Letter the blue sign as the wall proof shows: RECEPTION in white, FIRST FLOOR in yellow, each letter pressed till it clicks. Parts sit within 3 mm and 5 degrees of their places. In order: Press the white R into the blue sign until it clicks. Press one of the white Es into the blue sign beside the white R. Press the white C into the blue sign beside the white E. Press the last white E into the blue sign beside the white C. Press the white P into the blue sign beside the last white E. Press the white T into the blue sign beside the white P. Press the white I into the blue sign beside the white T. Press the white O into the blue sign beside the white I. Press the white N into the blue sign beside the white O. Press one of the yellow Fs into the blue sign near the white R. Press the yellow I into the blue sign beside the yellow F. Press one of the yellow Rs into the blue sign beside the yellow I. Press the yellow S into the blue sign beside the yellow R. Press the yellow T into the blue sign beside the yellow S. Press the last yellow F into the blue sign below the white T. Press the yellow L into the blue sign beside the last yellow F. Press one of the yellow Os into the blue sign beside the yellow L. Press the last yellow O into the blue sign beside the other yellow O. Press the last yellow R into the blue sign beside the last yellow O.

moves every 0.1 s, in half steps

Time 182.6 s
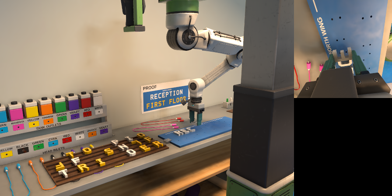C513 R569629616500600500557500418049e622517580

R500504500
hold
hold
R500510500
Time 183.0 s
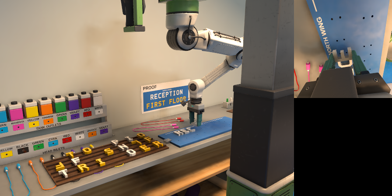C513 R569630616500600500557500417049e621517581

R500520500
R500520500
R500516500
R500512500
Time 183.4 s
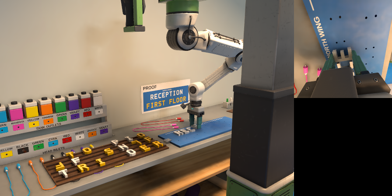C513 R570634616500600500557500418049e620520581

R498512500
R500512500e500518490
R500514500e502526482
R500518500e500528484
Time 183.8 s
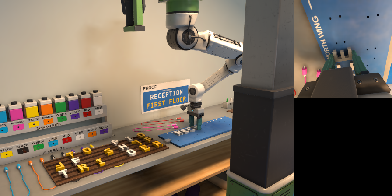C513 R569636616500600500556500417049e620523579

R500524500e498530486
R500528500
hold
R502512500
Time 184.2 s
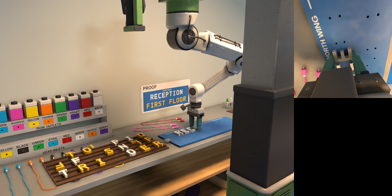C513 R569636616500600500556500417049e621525578

R502500500
R500496500
hold
R500496500
hold
R500496500500500500515
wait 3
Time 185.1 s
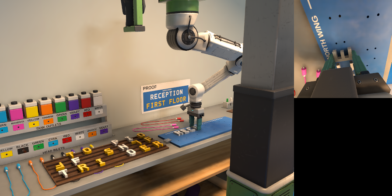C513 R569636616500600500556500417049e621525578

hold
hold
hold
hold
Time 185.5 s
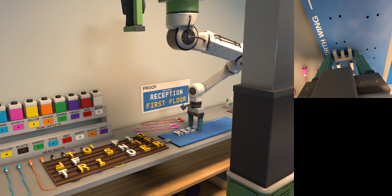C513 R569635616500600500556500417064e621525578

R500498500
R500484500
R496466498
R480446492e508472498
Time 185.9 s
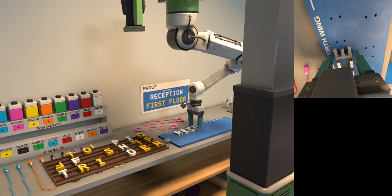C513 R569632616500600500556500417064e622522578

R458436485
R425450474
R401470466
R387486461e463546549
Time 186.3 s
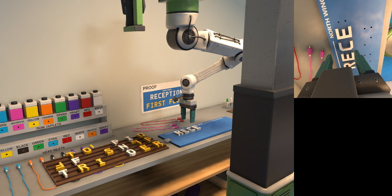C513 R554621611500600500557500417064e619520583

R385496459e453560553
R383500459e439568557
R383500461e429570560
R383500461e419572558
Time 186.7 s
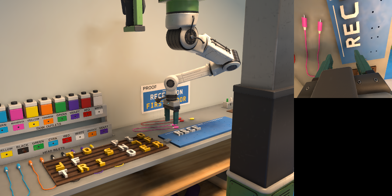C513 R529621602500600500556500417064e607534595

R385500457500498500500e409572552
R387498451e401570546
R391500444e395570536
R393500442e391570526
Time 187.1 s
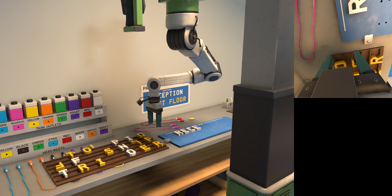C513 R505621591500600500557500418064e585550605

R393500442e384568517
R393500440e380564507
R393500440e376558497
R393500440e376550489
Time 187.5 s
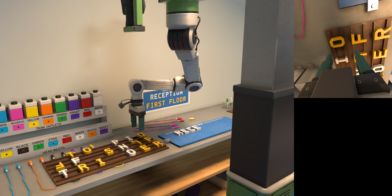C513 R481621579500600500557499418064e559564607

R395500440
R401500444502498502500e376510503
R413502452e380482519
R433516463e414484510
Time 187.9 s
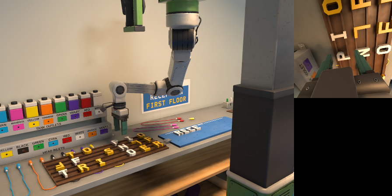C513 R460621566501600501558500418064e532567607

R455530477
R480532490
R494526498
R500514502
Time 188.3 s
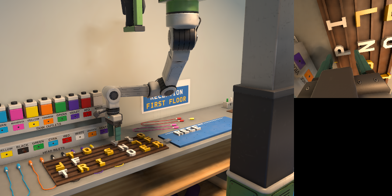C513 R454627563500600501558500418064e526567605

hold
hold
hold
R500508500
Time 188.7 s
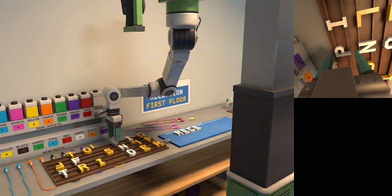C513 R454628563500600501558501418064e526567605

R500518500
R500524500
R500524498
R500518500
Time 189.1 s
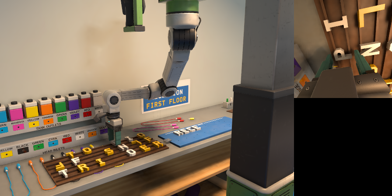C513 R454633563500600501558500418064e526568604

R500512500498500500460
R500506500500500500460
R500500500500500500460
R500498500
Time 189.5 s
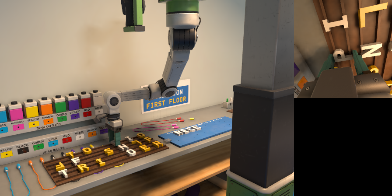C513 R454634563500600500558500418051e526569604

R500500500500500500460
R500500500500500500490
R502496500500500500490
R502482500500500500490
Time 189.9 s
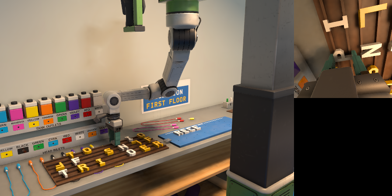C513 R454634563500600500558500418049e527568604

R506464502e504494506
R524444513e524486517
R551438529e549478529
R581456546e585470534
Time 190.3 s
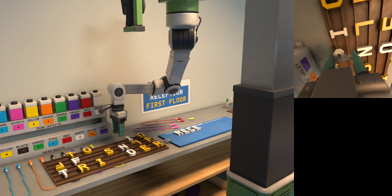C513 R462622568499600500558501418049e532565608

R603478556e615464531
R615492561e629456523
R617498563500502498500e632448515
R615500563e632442505
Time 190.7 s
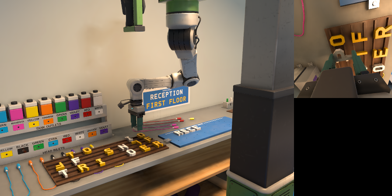C513 R486621581499600500557501418049e559556613

R615500563e630436493
R615500563e626430483
R615500561e619426473
R617500557e613424463
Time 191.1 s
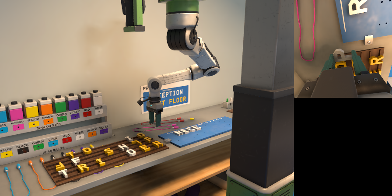C513 R511621595500600500557500418049e587541610

R619498553e605422454
R621498551e597422446
R621500549e585424442
R621500547500502500500e571428442
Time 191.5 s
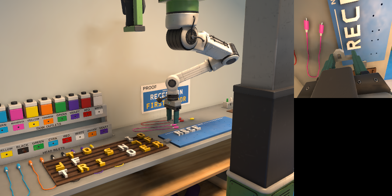C513 R537621606500600500557500418049e608524599

R621500547e561432443
R621500547e549440445
R621500547e539448449
R615500547e529462455
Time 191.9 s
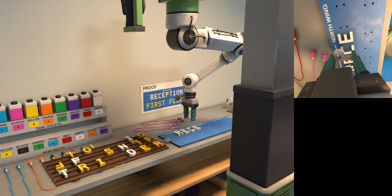C513 R564621616500600500556500417049e619511587

R605504544e523482457
R581522532e519520456
R552538519e509546466
R522540510e500542486
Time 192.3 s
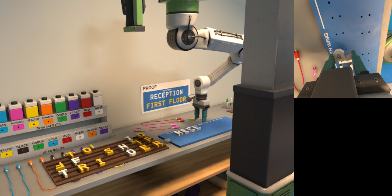C513 R579626623500600500556500417049e623513578

R506530504
R500516500
hold
hold
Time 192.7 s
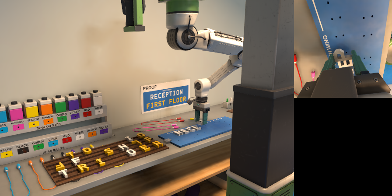C513 R579629623500600500556500417049e623517578

R498510500
R498520500
R498520498
R500516498
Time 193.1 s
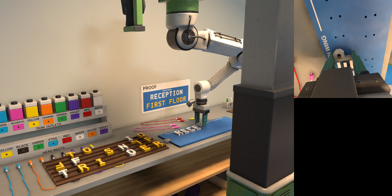C513 R579633623500600500556500417049e622519578

R500512500e500518492
R500512502e502524484
R500512500e500526484
R500514500e498524488
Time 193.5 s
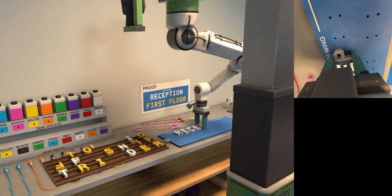C513 R579636623500600500556500417049e622524576

R500518500e498520492
R500524500
R500528500
hold
